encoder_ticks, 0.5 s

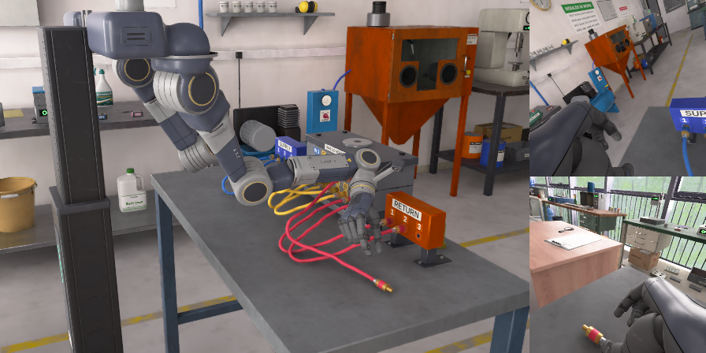R joints -16 40 32 53 -72 -114 147, 457 -366 929, 3 -56 -83, -92 -35 20, 20, tips 15 23 125, 15 71 125, 7 44 74, -10 40 66, -22 39 59. L joints -5 34 65 116 5 -84 -25, 449 472 1087, 42 1 -91, -72 -61 -34, 19, tips 15 -23 124, 15 -71 126, 7 -44 74, -10 -41 66, -22 -39 59. Torso joints 680. Base. Camera -255 -1199 1445, 44 84 -31, 89 -46 0
1861,2501,2410,2654,1223,749,3724,20,15,23,125,15,71,125,7,44,74,-10,40,66,-22,39,59,1989,2440,2784,3369,2107,1095,1768,19,15,-23,124,15,-71,126,7,-44,74,-10,-41,66,-22,-39,59,680,0,0,2048

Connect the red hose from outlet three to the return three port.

1808,2511,2559,2727,1225,833,3761,20,15,24,124,15,72,126,7,44,74,-10,40,66,-21,39,59,1989,2440,2784,3368,2107,1095,1768,20,15,-23,124,15,-71,126,7,-44,75,-10,-41,66,-22,-39,60,680,0,0,2048
